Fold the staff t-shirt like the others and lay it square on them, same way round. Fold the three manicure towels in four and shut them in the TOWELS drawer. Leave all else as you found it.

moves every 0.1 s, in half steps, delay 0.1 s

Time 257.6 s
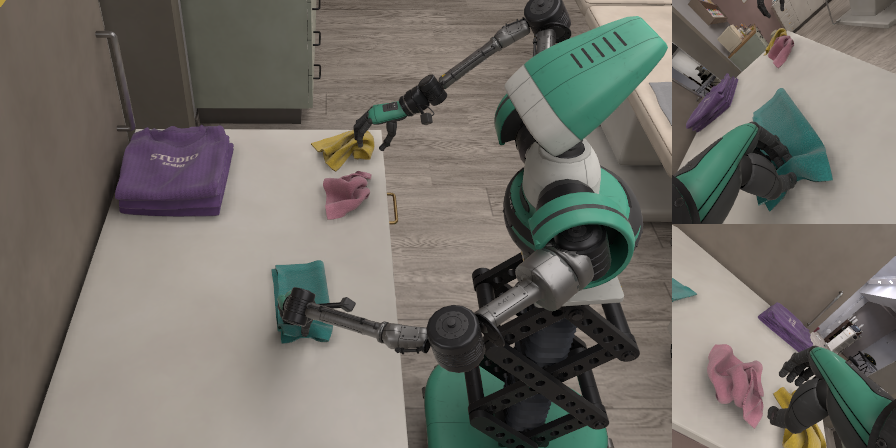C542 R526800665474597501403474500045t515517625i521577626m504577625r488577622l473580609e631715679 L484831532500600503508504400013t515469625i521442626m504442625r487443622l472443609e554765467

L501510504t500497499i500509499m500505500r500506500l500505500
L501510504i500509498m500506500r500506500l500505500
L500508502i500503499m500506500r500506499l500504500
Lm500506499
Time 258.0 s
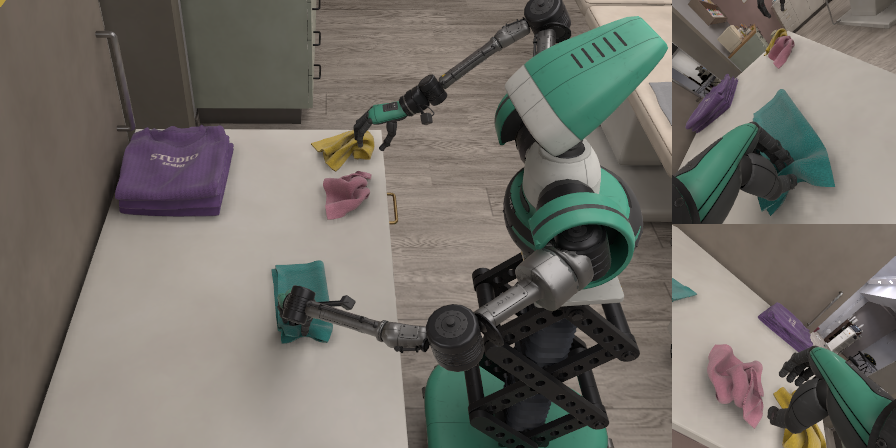C542 R526800665474597501403474500045t515517625i521577626m504577625r488577622l473580609e631715679 L484831533500600503508503400010t514472626i522448626m504447626r487450622l472449609e554765467

Lt501487497i499506498m500503498
Lt503471490i498515494m501506496
Lt505458481i497523490m501510494
Lt507455477i497525488m501511494
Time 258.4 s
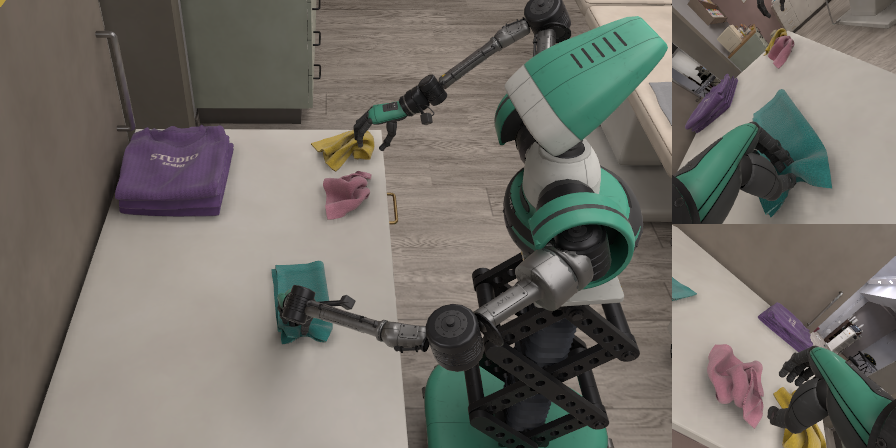C542 R526800665474597501403474500045t515517625i521577626m504577625r488577622l473580609e631715679 L484831533500600503507503400006t514469625i521448626m504449625r487453621l472451609e554765467

Lt507456477
Lt507456477i497525487m501512494
L500500500t507456477
L500498500m501513494
L500496500t507455477m501513493
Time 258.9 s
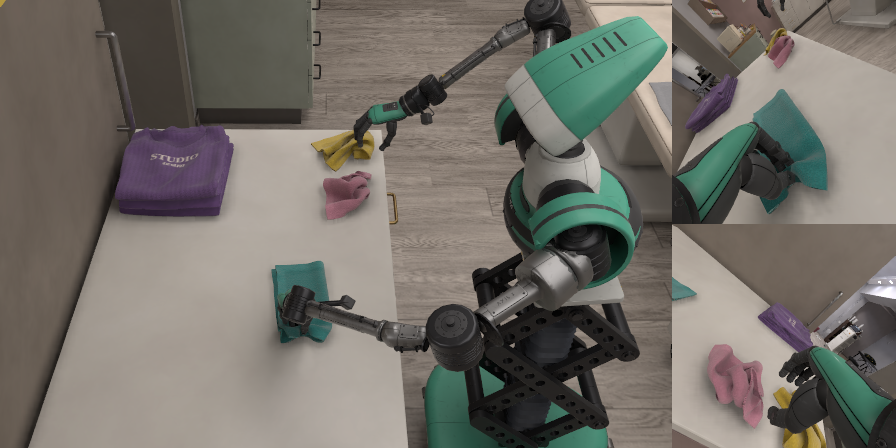C542 R526800665474597501403474500045t515517625i521577626m504577625r488577622l473580609e631715679 L484831533500600503508503400003t514468625i521449626m504449625r487453621l472451609e554765467

L500486502m502513493
L501474504i497526486
L501470506498500500500t508455476m504513493
L500470508494500500500
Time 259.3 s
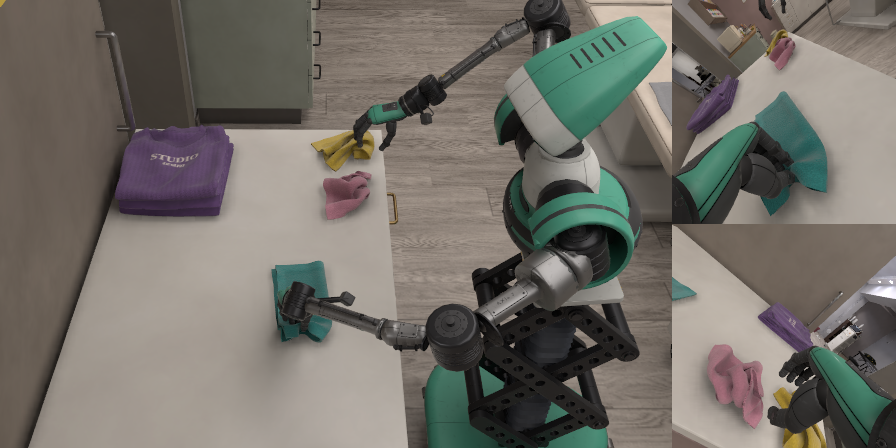C542 R526800665474597501403474500045t515517625i521577626m504577625r488577622l473580609e631715679 L484828533500600503508503400003t513467625i521449626m502450626r487453621l472451609e554764467

L499472513489500499500
L498472517487500497500
L499474519485500498500
L497476521485500500500
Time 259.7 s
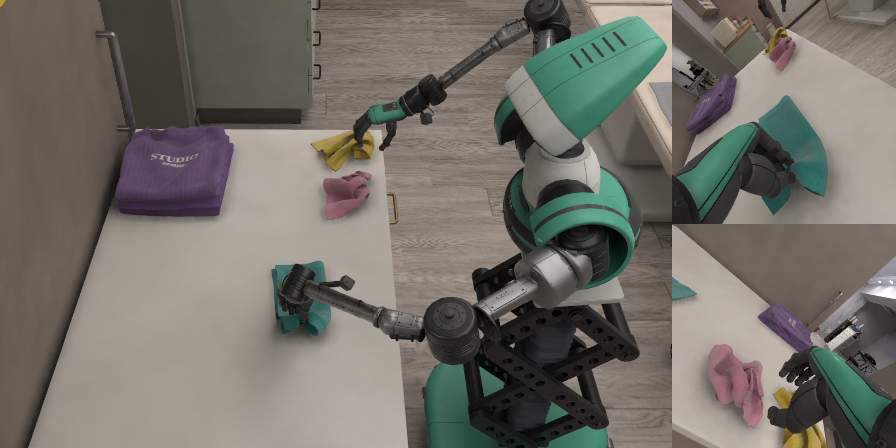C542 R526800665474597501403474500045t515517625i521577626m504577625r488577622l473580609e631715679 L484822535501600496508496400003t513467625i521449626m502450625r487453621l472451609e552760468

L499480521487500499500
L500486515492500500500
L500492506
L500498502498500500500
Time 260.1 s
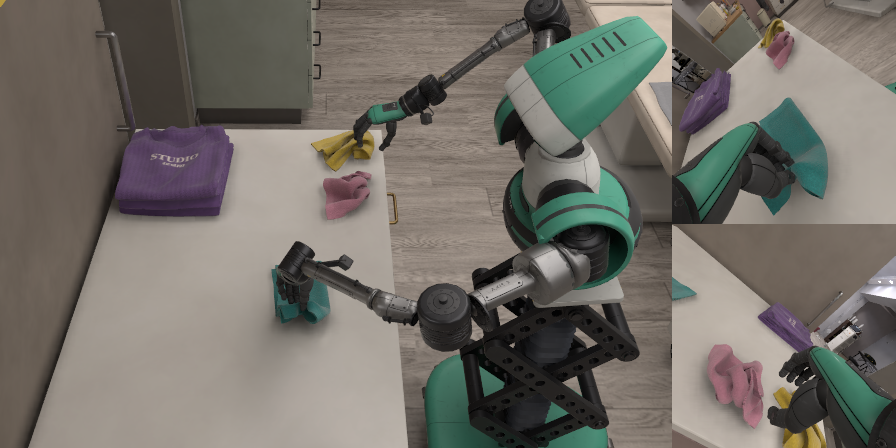C542 R526800665474597501403474500045t515517625i521577626m504577625r488577622l473580609e631715679 L483818539501599487508487401002t513467625i521450626m502450625r487453621l472451609e549757472

hold
hold
hold
hold
L500496508498500499500
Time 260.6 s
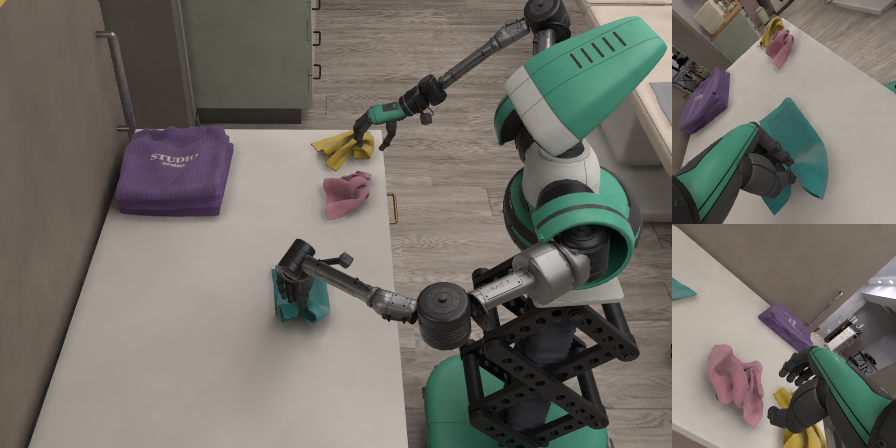C542 R526800665474597501403474500045t515517625i521577626m504577625r488577622l473580609e631715679 L483818539501599486508486401002t513467625i521450626m502450625r487453621l472451609e549756473

L500490515493500498500
L500486523489500499500
L499486529487500499500e484478533
L498488533487500499500
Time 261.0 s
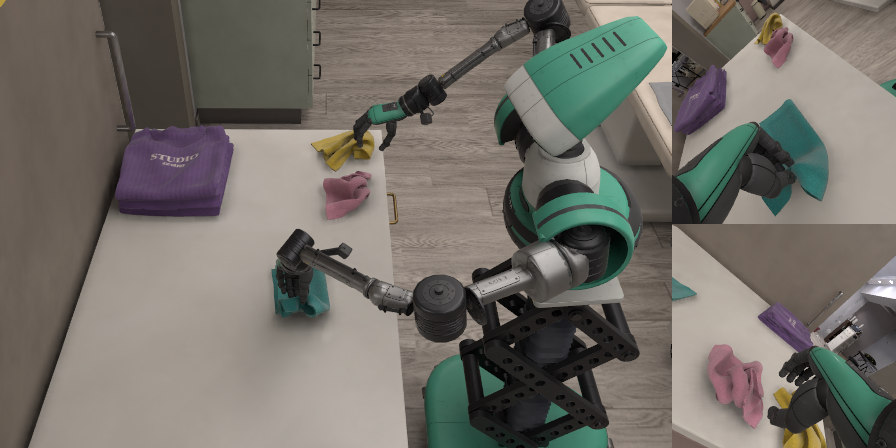C542 R526800665474597501403474500045t515517625i521577626m504577625r488577622l473580609e631715679 L483816542502598481508481402002t513468625i521450626m502450625r487453621l472451609e547755476

L496488534485500500500
L498492533485500500500
L498496533485500500500
L498500533483500498500
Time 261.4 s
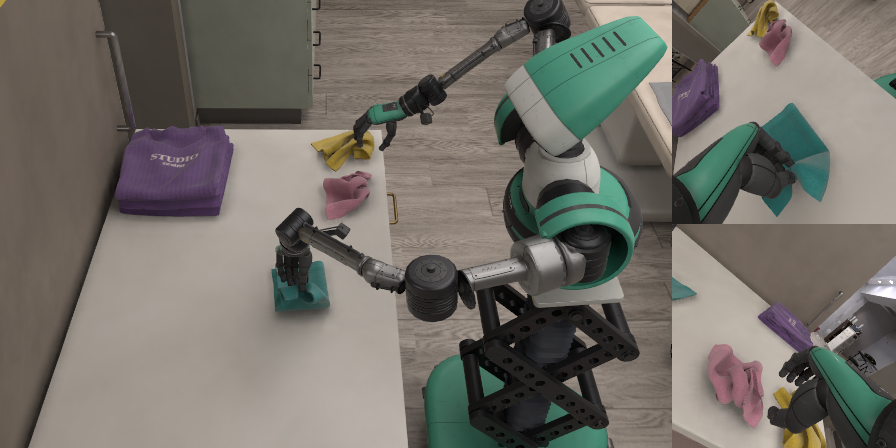C542 R526800665474597501403474500045t515517625i521577626m504577625r488577622l473580609e631715679 L483814549502596471507471405002t513468625i521450625m502451625r487453621l472451609e544751485

L498502533481500499500
L499506535479500499500
L499512535479500497500
L499514535479500497500
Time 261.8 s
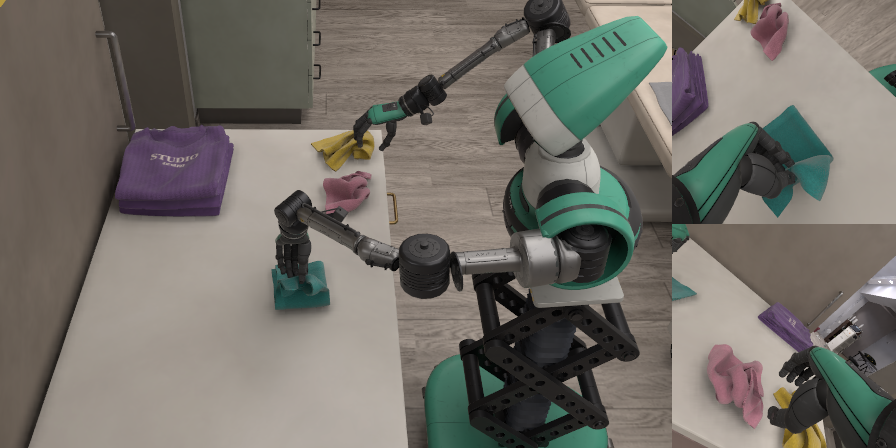C542 R526800665474597501403474500045t515517625i521577626m504577625r488577622l473580609e631715679 L482815556504590457507457410002t513468625i521451625m502451625r487453621l472451609e542750498

L498514533479500499500
L500516531479500499500
L499520529479500499500
L500518525483500498500
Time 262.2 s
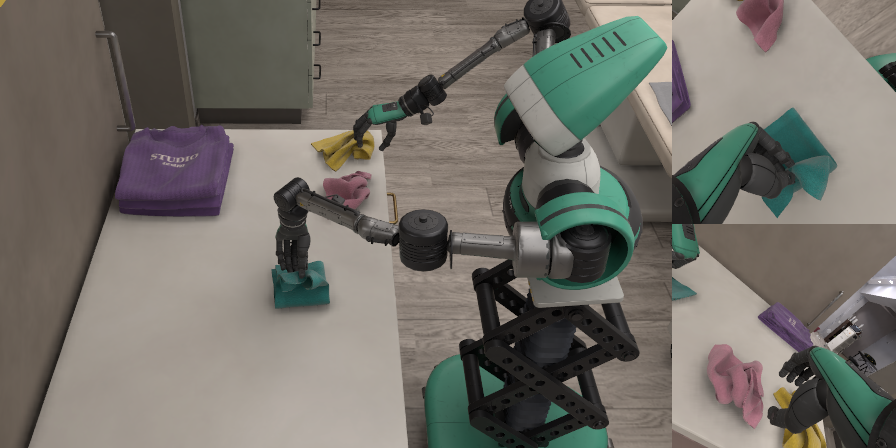C542 R526800665474597501403474500045t515517625i521577626m504577625r488577622l473580609e631715679 L482818562505583444507444418002t513468625i521451625m502451625r487453621l472451609e543751517

L503510514490500501500
Le515506533
Le505502513
Le508502516
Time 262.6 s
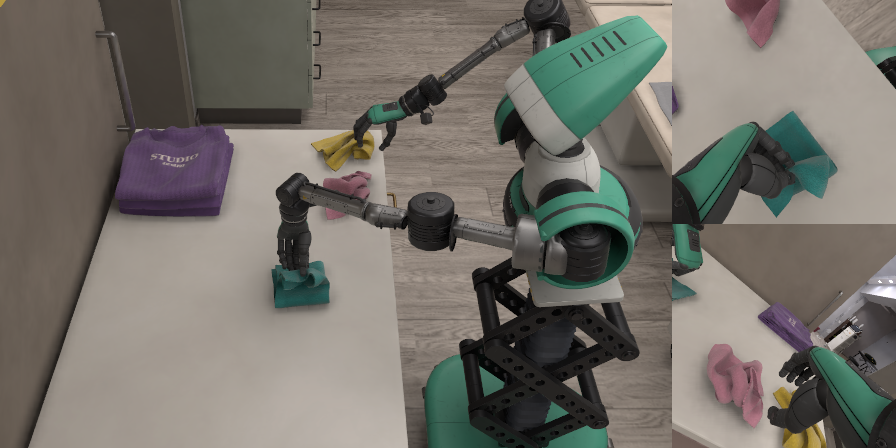C542 R526801665474597501403474500045t515517625i521577626m504577625r488577622l473580609e631715679 L482820565505579439507439421002t513468625i521451625m502451625r487453621l472451609e548754533

hold
hold
hold
hold
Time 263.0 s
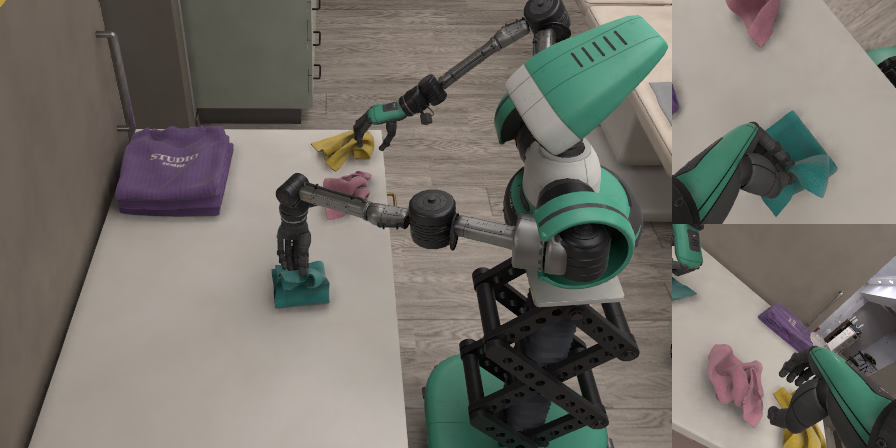C542 R526801665474597501403474500045t515517625i521577626m504577625r488577622l473580609e631715679 L482820565505579439507439421002t513468625i521451625m502451625r487453621l472451609e550754535

L500500498
hold
hold
R500498502 L500498500e494500491
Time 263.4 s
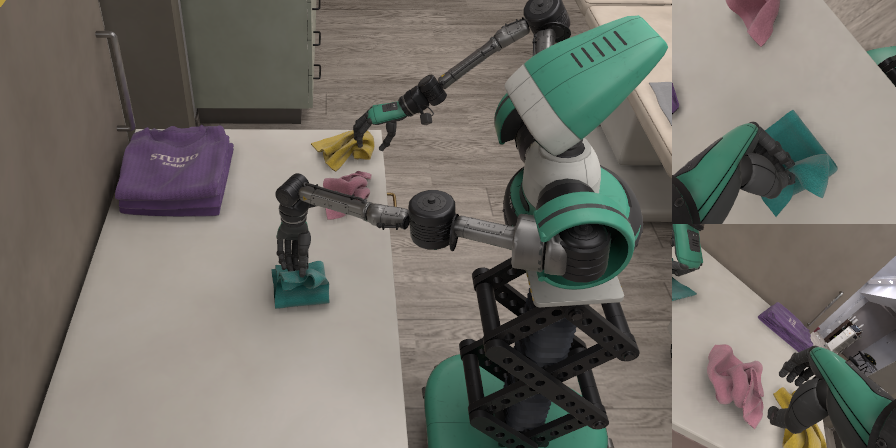C542 R526800665474597501403474500045t515517625i521577626m504577625r488577622l473580609e631715679 L482820564505579439507439421002t513468625i521451625m502451625r487453621l472451609e549754534

L500496500e483500473
R502496500e501496489 Le477504460
Re502496485 Le475508457
Re501496479 L500496500e473512457
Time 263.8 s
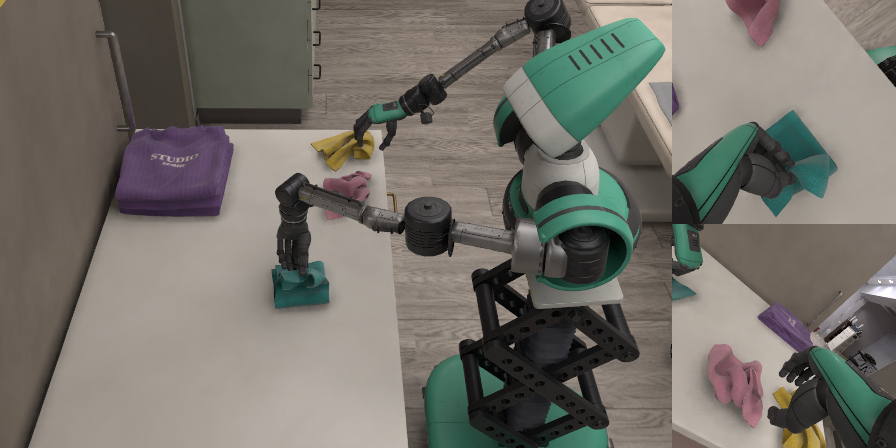C542 R527800665474597501403474500045t515517625i521577626m504577625r488577622l473580609e631714678 L482820564505579439507439421002t513468625i521451625m502451625r487453621l472451609e547754530

Re501496473 Le473514459
Re500494467 Le475516465
Re501494463 Le476518469
R500496500e500496459 Le477520473
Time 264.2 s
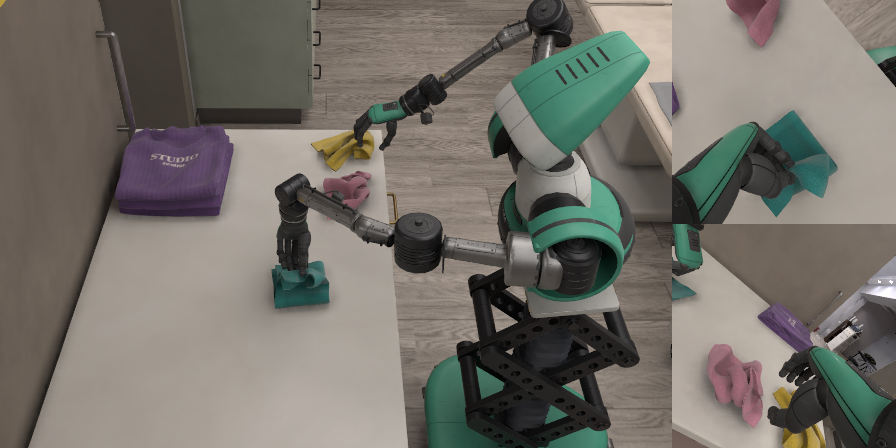C542 R526800665474597501403474500045t515517625i521577626m504577625r488577622l473580609e631713673 L482820564505579439507439421002t513468625i521451625m502451625r487453621l472451609e541757521

Re499498457 Le479522476
R500498502e497498457 Le483520482
Re497500464 L500498500e486518487
Re496502470 Le490516492
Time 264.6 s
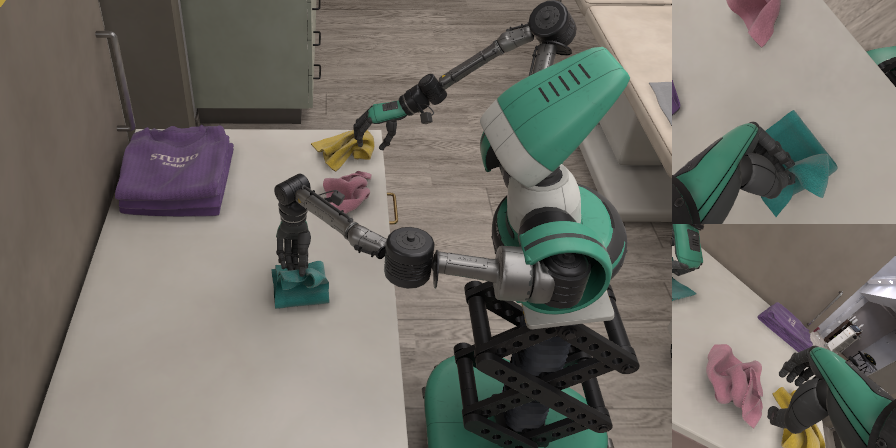C542 R526800665474597501403474500045t515517625i521577626m504577625r488577622l473580609e631713664 L482820564505579439507439421002t513468625i521451625m502451625r487453621l472451609e537762515

R500500500e497502480 L500500500500500498500e493510496
Re498502490 Le496506499
hold
L502500501
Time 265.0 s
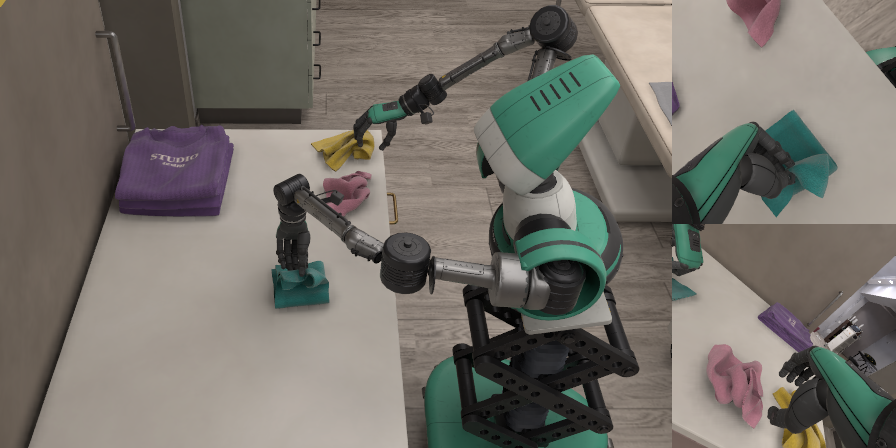C542 R526800665474597501403474500045t515517625i521577626m504577625r488577622l473580609e631713659 L482819564505579439506439421002t513468625i521451625m502451625r487453621l472451609e535764514

hold
hold
hold
L499504502496500501500
L500506508492500500500
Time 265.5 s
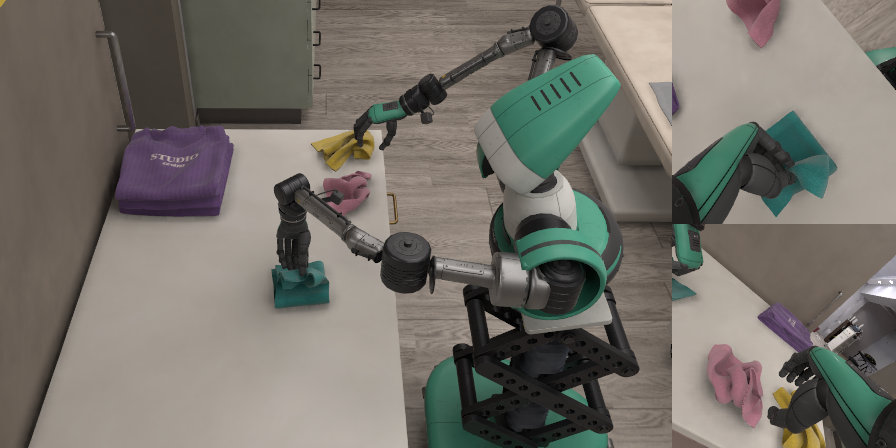C542 R526800665474597501403474500045t515517625i521577626m504577625r488577622l473580609e631713659 L482819564506579439506439421002t513468625i521451625m502451625r487453621l472451609e535764514

L499510513487500499500
L500514516485502500500
L500516516484502500500m503512494
L500512516485500500500
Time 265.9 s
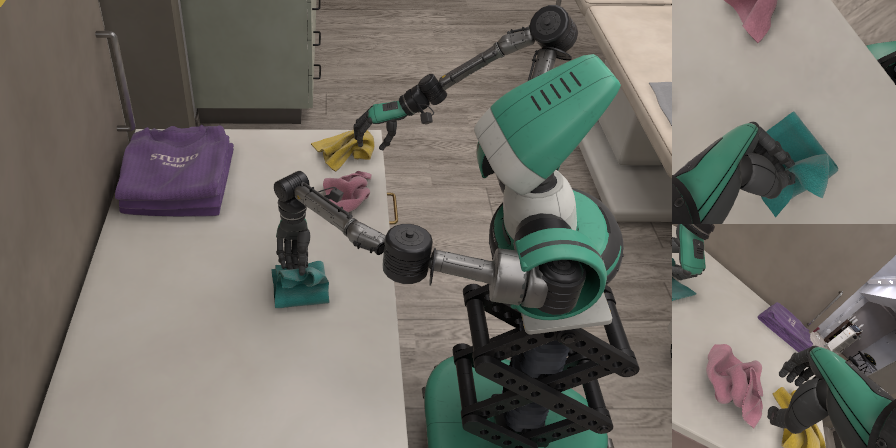C542 R526800665474597501403474500045t515517625i521577626m504577625r488577622l473580609e631713659 L482821566506574433506433426002t513468625i521451625m502451625r487453621l472451609e537765523

L500506515488500501500
L502506510490500501500m500513493
L505506503
hold
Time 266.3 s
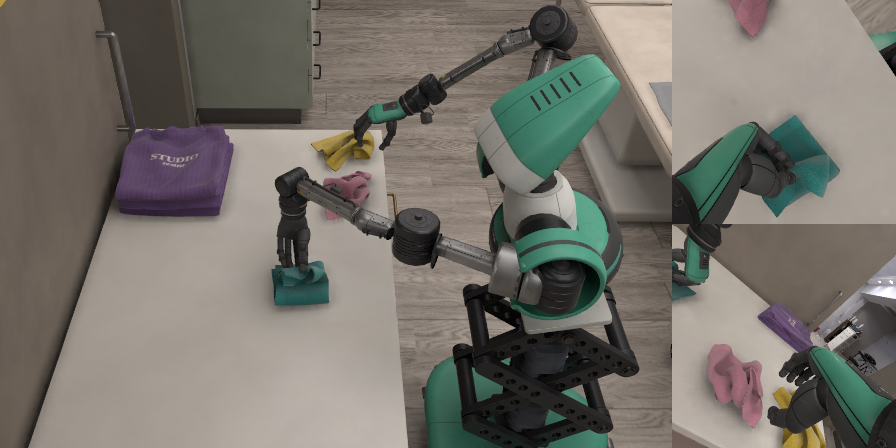C542 R526800665474597501403474500045t515517625i521577626m504577625r488577622l473580609e631713659 L482823569506568427506426433002t514468625i521451625m506451625r487453621l472451609e543768538

hold
hold
hold
hold
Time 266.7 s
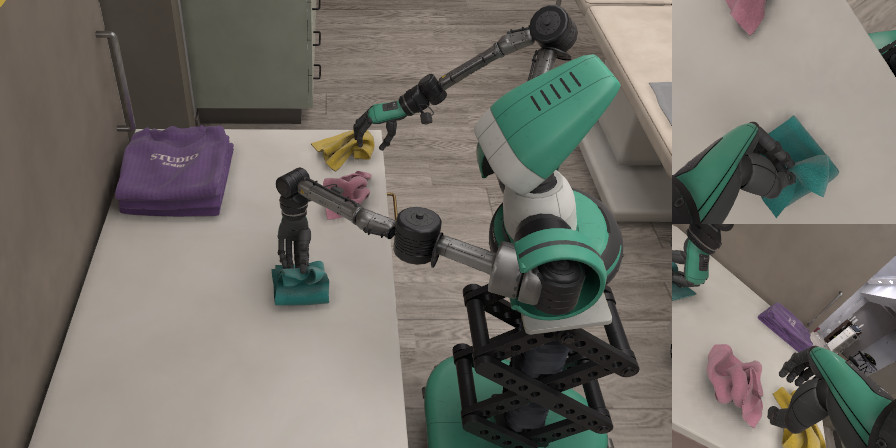C542 R526800665474597501403474500045t515517625i521577626m504577625r488577622l473580609e631713659 L482823569506567426506426433002t514468625i521451625m504451625r487453621l472451609e543768538

Lt507456478i497521489m501511494r500498501l500499500
L499498496500500498500t504472489i499507496m500500498r499490502l498493501
L499496496t502497497i500487500m501489499r500484501l499484501
L501496498t502510499i499480501m500479501r499481500l500478500e500502498
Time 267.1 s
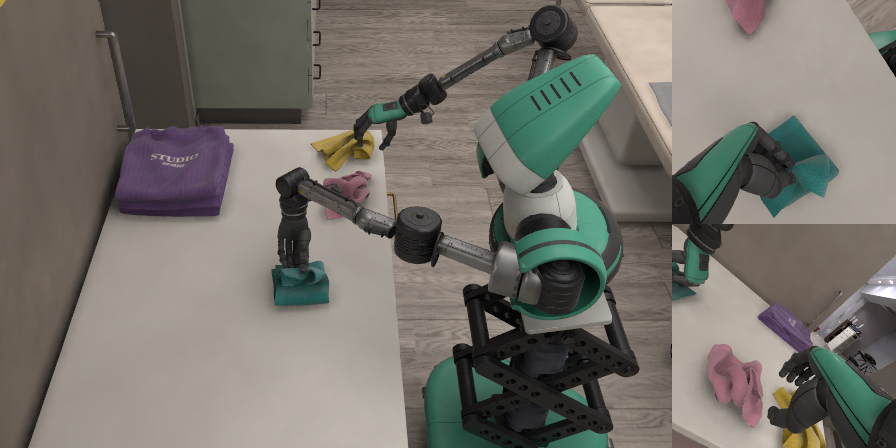C542 R526800665474597501403474500045t515517625i521577626m504577625r488577622l473580609e631713659 L482823569506567426506426433003t513468625i521451625m502451625r487450622l471449609e544768539

L501494496t501514500i499479500m501482500r501488499e489500482
Lt500514501i499485499m501486500r501491499l501491499e488500478
L501496496t500505500i500495499m501495500r501494500l501496500
L501496496t501500500m500499500l501498500
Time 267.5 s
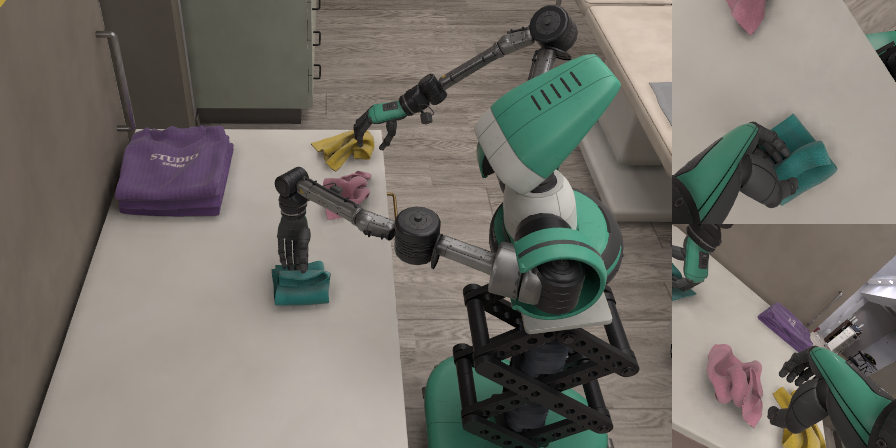C542 R526800665474597501403474500045t515517625i521577626m504577625r488577622l473580609e631713659 L482822568506567426505426433035t515479624i521428625m504429625r487432622l471427609e543768537

L501494496t500498500i500502500r500498500
L501494498
hold
hold
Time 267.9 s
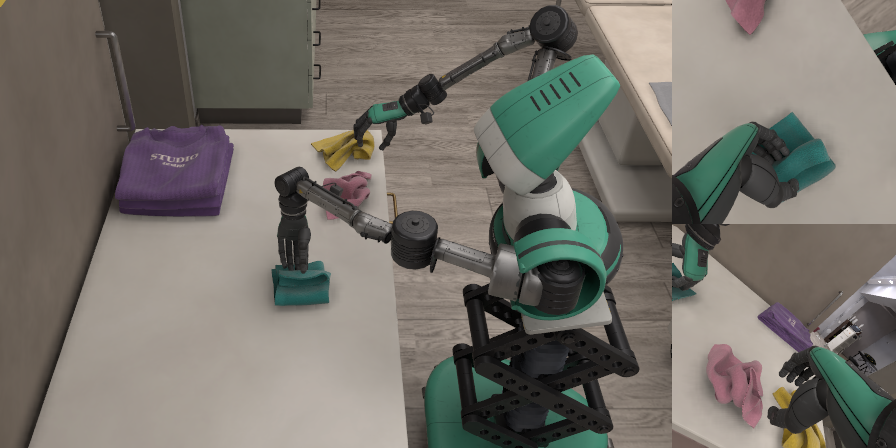C542 R526800665474597501403474500045t515517625i521577626m504577625r488577622l473580609e631713659 L482821568506567426505426433036t515478624i521428625m504428625r488428622l472426609e541768534

hold
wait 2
L499496496506500500500t500504500i500496500m500497500r500496500l500497500
L498488492517500502500t500505500m500496500r500495500l500496500
L499480488528500503500t500504500
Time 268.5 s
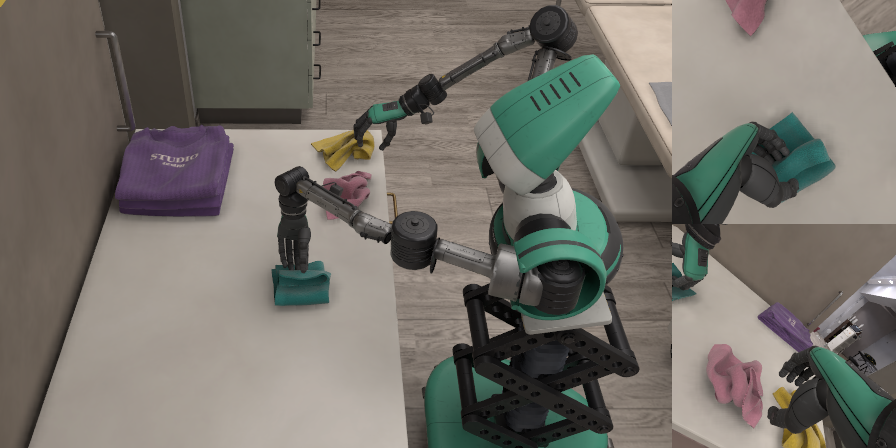C542 R526801665474597501403474500045t515517625i521577626m504577625r488577622l473580609e631713659 L482821568506568427505427432036t515479624i521427625m504427625r488427622l472425609e540768532

L500476484534500504500
L501478481536500503500
L502480483538500503500
L502486483538500503500
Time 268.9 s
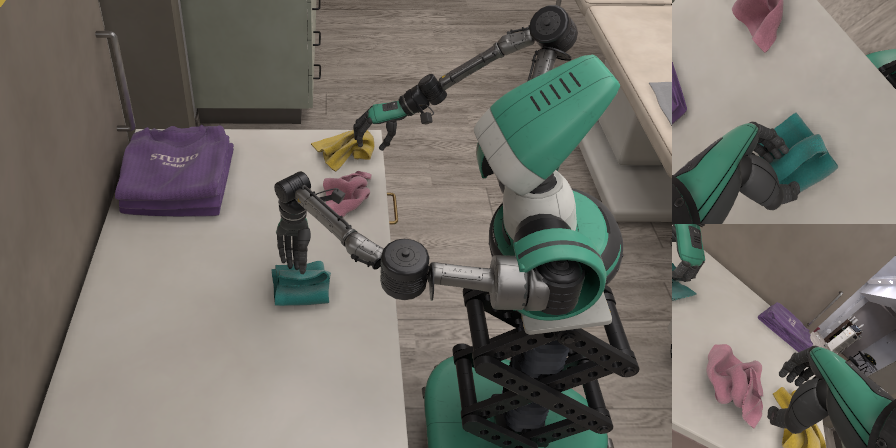C542 R526800665474597501403474500045t515517625i521577626m504577625r488577622l473580609e631713659 L482817565504583444507444417043t515482624i521424625m504424625r488423622l472422609e534768510

L499490482538500503500
L501494479535500501500
L501496479535500501500
L500500477538500503500e519530429
